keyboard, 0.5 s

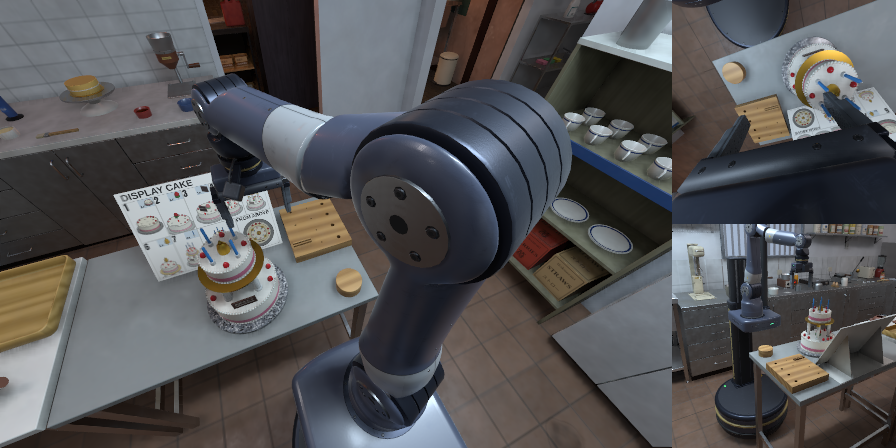R -159 393 366, -1 100 1, -93 -1 -38, 108. Base. Camera 779, 0 76 65, 100 0 0

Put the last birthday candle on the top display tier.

> d2 s1 z2
